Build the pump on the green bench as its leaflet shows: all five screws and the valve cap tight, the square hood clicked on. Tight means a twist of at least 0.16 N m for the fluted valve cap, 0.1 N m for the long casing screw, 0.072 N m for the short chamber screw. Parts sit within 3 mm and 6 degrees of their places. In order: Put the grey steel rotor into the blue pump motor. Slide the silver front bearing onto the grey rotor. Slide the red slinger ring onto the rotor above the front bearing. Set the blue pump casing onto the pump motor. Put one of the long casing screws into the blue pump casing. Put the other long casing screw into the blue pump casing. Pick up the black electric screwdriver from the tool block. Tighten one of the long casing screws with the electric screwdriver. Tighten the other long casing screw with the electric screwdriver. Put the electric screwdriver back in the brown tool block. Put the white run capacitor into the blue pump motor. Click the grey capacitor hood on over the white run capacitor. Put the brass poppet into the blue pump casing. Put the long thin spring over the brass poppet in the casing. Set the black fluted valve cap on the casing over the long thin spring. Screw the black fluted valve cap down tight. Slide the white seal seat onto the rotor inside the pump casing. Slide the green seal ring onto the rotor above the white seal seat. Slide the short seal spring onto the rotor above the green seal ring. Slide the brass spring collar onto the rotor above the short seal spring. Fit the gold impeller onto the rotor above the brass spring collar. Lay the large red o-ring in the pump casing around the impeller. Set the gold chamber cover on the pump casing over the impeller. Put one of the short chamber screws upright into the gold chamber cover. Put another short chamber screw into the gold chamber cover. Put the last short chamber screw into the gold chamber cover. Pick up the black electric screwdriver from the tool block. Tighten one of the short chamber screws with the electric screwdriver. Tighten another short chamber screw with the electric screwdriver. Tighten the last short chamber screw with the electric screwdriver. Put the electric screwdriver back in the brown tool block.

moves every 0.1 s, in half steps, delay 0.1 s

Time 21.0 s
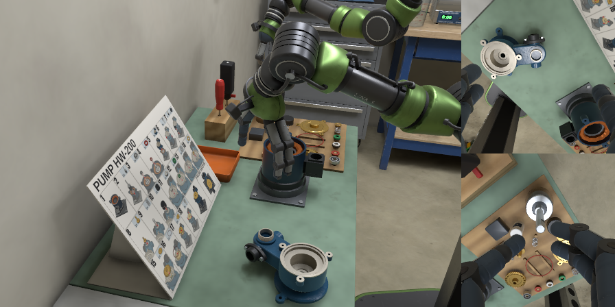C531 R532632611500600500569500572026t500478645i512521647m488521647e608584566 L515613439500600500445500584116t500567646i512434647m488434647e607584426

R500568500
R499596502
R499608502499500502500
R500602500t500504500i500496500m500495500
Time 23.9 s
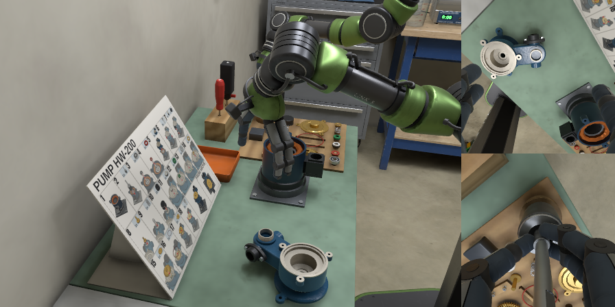C531 R531657612500600500569500572004t500489644i512509646m488511647e607582568 L515613439500600500445500584116t500567646i512434647m488434647e607584426

R503474497
R502460499
R502440499
R503426497
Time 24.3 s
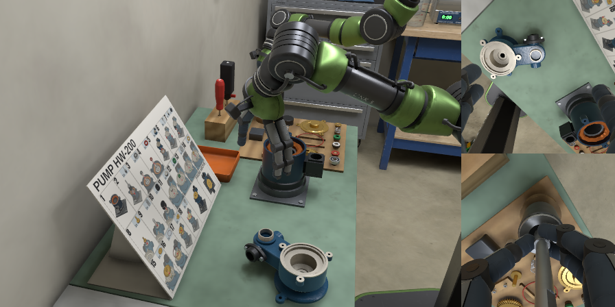C531 R531653612500600500569500572004t500489644i512508646m488512647e608583567 L515613439501600500445501584116t500567646i512434647m488434647e607584426

R503412480
R503412457
R507424425
R509438395
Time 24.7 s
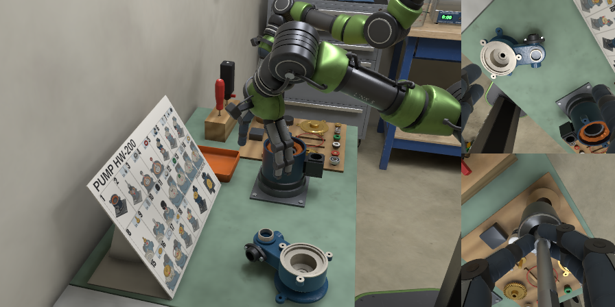C531 R532640604499600500570500572003t500490644i512508646m488512647e611586562 L515613439501600500445501584116t500567646i512434647m488434647e607584426

R510448374
R509454364
R509456362t500519490m500479490
R511456362
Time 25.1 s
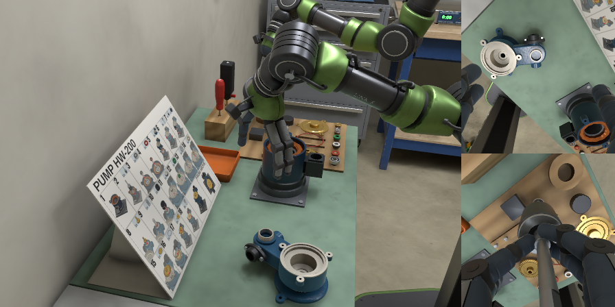C531 R533633582499600500569500572003t500490644i512508646m488512647e618591551 L515613439501600500445500584116t500567646i512434647m488434647e607584426

R511456362
R511456362
R510458360
R510458360
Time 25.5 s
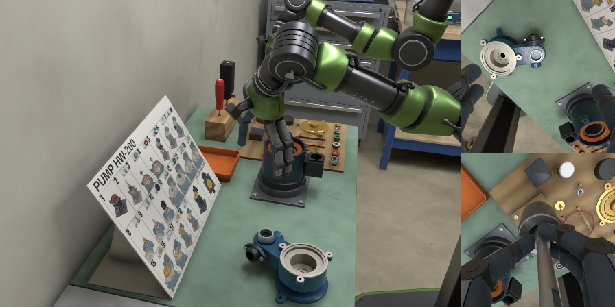C531 R534627558500600501570500572003t500490644i512508646m488512647e625593543 L515613439501600500445500584116t500567646i512434647m488434647e607584426

R510458360
R512460360
R512464360
R512468360
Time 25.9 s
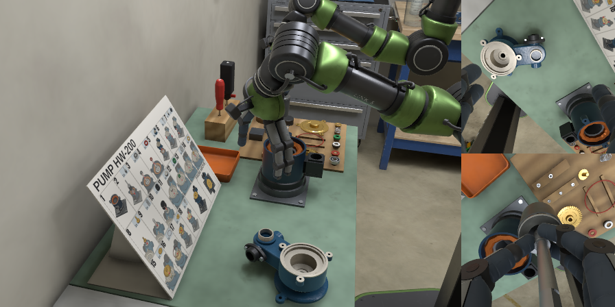C531 R535622535500600501570500572003t500490644i512508646m488512647e629594538 L515613439501600500445500584116t500567646i512434647m488434647e607584426

R510476366
R509488376
R507506403
R506528436
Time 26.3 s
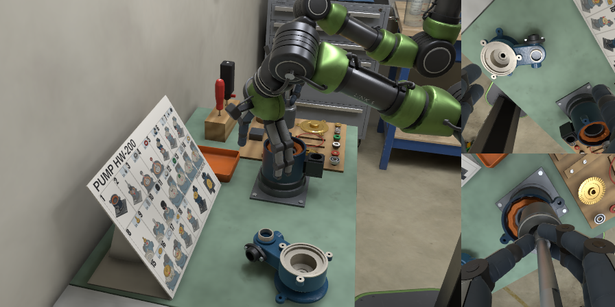C531 R536622515500600501569500572003t500490644i512508646m488512647e631594536 L515613438500600500445500584116t500567646i512434647m488434647e607584426

R505538466
R504536486
R503524497
hold
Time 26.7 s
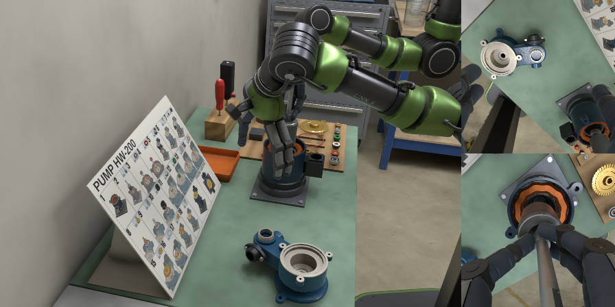C531 R537629512500600500569500572003t500490644i512508646m488512647e633594536 L515613439500600500445500584116t500567646i512434647m488434647e607584426

Rt500519491i500488494m500478489
hold
hold
hold
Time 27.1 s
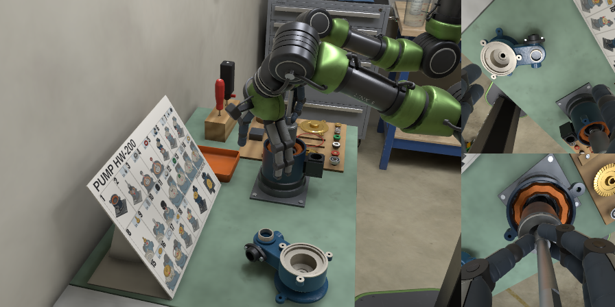C531 R537629512500600500570500572003t500490644i512508646m488512647e633594536 L515613438500600500445500584116t500567646i512434647m488434647e607584426

hold
R501492502
hold
hold
hold
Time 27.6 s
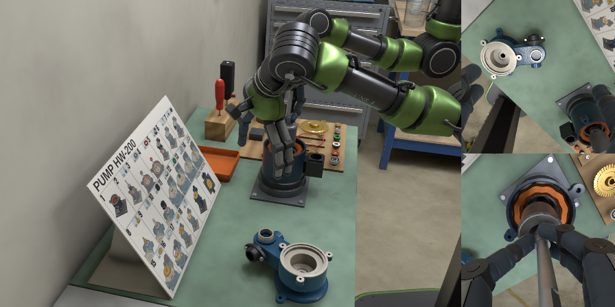C531 R536629513500600500570500572003t500490644i512508646m488512647e633594536 L515613439500600500445500584116t500567646i512434647m488434647e607584426

hold
R502494499503500497500
R502496501506500493500
R502500501
R502504501
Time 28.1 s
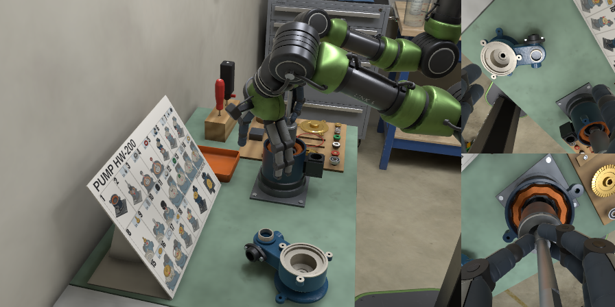C531 R536630513502600502569497572003t500490644i512508646m488512647e631594535 L515613438500600500445500584116t500567646i512434647m488434647e607584426

R502506501
R502506499
R504506499
R504506499
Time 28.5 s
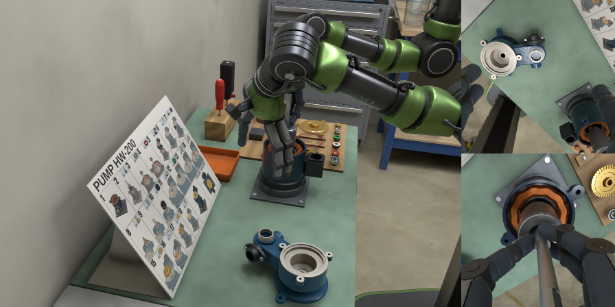C531 R536632513503600503569496572003t500490644i512508646m488512647e631594535 L515613439500600500445500584116t500567646i512434647m488434647e607584426

R504506501
R502506501
R502506501m500477488
R502506499
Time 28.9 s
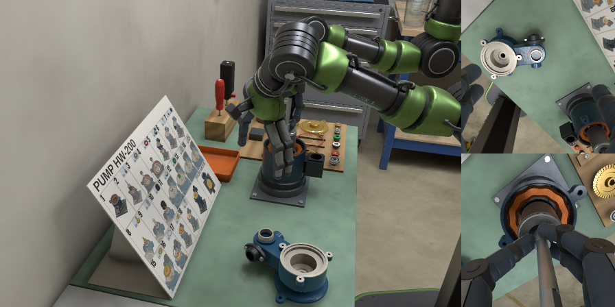C531 R536635513503600503570496572003t500490644i512508646m488512647e632594535 L515613438500600500445500584116t500567646i512434647m488434647e607584426

R502506499
R502506499
R502502499
hold
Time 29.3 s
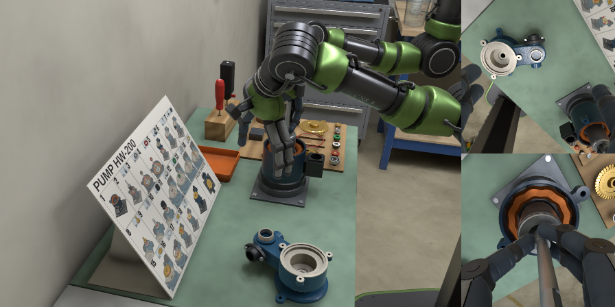C531 R536637513503600503569496572003t500490644i512508646m488512647e632594535 L515613438500600500445500584116t500567646i512434647m488434647e607584426

hold
hold
R504500501
R502512501
R502530499
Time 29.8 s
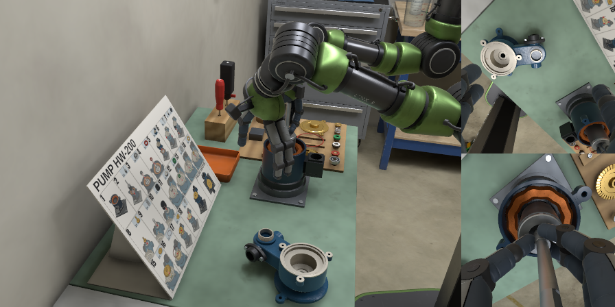C531 R536639513503600503569496572003t500490644i512508646m488512647e633594536 L515613438500600500445500584116t500567646i512434647m488434647e607584426

R502542499
R502548499
R502544501
R502532501500500500500
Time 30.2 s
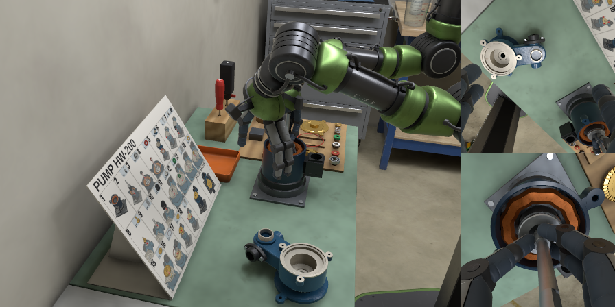C531 R536648513503600503569496572003t500490644i512508646m488512647e633594536 L515613439500600500445500584116t500567646i512434647m488434647e607584426

R504522501t500514493i500491496m500482491
R502510499t500505498i500497499m500494498
Rt500499500i500501500m500501500
R504500499t500498500i500502500m500502500
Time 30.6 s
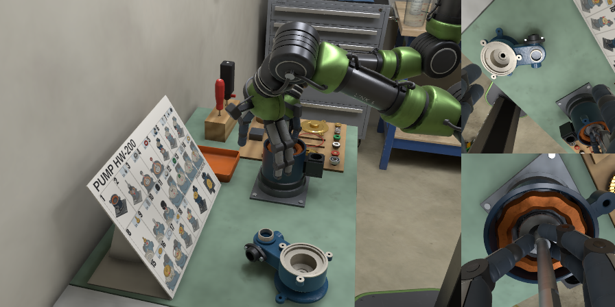C531 R536651513503600503569496572005t500489645i512509646m488513647e633594536 L515613439500600500445500584116t500567646i512434647m488434647e607584426

Rt500497500i500503500m500503500
Rt500496500i500505500m500503499
Rt500492500i500510500m500505499
Rt500494500i500510500
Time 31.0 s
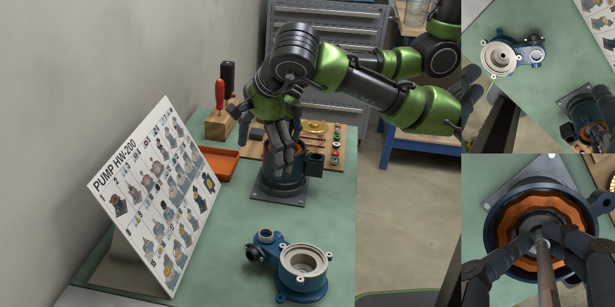C531 R536651513503600503569496572015t500483645i512514646m488518647e633594536 L515613438500600500445500584116t500567646i512434647m488434647e607584426

Rt500496501i500507501m500502500
Ri500502501
hold
hold
Ri500499500
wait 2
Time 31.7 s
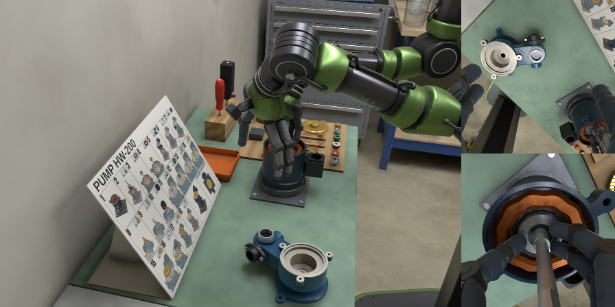C531 R537651513503600503569496572023t500479646i512520647m488520647e633594536 L515613438500600500445500584116t500567646i512434647m488434647e607584426

R502488501
R502474501
R502446501
R502420501
R502396501i500501500
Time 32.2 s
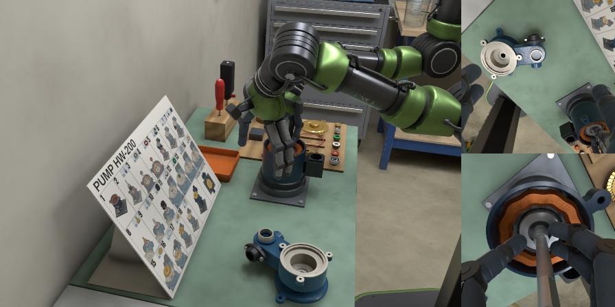C531 R537646513503600503569496572023t500479646i512519647m488520647e633594536 L515613438500600500445500584116t500567646i512434647m488434647e607584426

R502384499
R504386501
R510398503500498500500t500496500i500503500m500504500
R525430515500492500500t500492500i500507500m500507500
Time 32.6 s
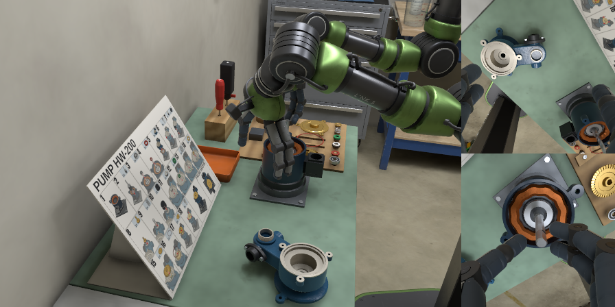C531 R537625513502600502569497572025t500479646i512521647m488520647e630594535 L515613438500600500445500584116t500567646i512434647m488434647e607584426

R545468526500484500500t500493500
R568516540498478499500
R584552551498472499500
R589578554498470499500
